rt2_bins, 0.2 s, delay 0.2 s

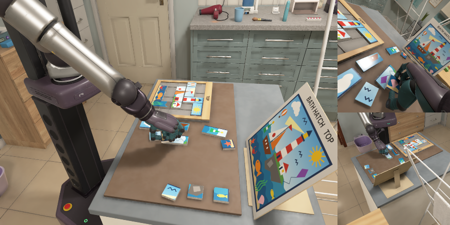R 524 2 36, 0 0 -100, 81 59 0, 22, tips 16 21 107, 17 72 107, 6 44 67, -10 40 59, -21 39 54. Camera 883 -477 579, -48 66 -58, 83 55 -5

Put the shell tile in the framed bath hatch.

0 94 157 130 128 128 115 236 128 128 128 128 128 128 128 128 127 128 128 128 128 128 127
